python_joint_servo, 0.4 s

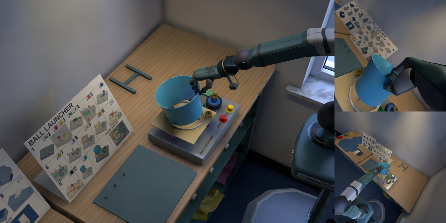R joints -10 -1 120 13 0, 558 107 1105, 19 4 -98, 97 18 19, 0, tips 15 37 124, 23 50 126, 6 52 125. Torso joints 602. Base. Camera 190 1210 2249, 28 -62 -74, -91 -42 0
arm.servo_j([-0.182, -0.019, 2.094, 0.227, 0.003])
arm.gripper.move(0.000)
arm.move_thumb(0.015, 0.037, 0.124)
arm.move_index(0.023, 0.050, 0.126)
arm.move_middle(0.006, 0.052, 0.125)
torso.move(0.602)
base.move(0.000, 0.000, 0.000)

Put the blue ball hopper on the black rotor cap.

arm.servo_j([-0.177, -0.041, 2.185, 0.124, 0.002])
arm.move_thumb(0.019, 0.053, 0.119)
arm.move_index(0.022, 0.042, 0.123)
arm.move_middle(0.006, 0.046, 0.121)
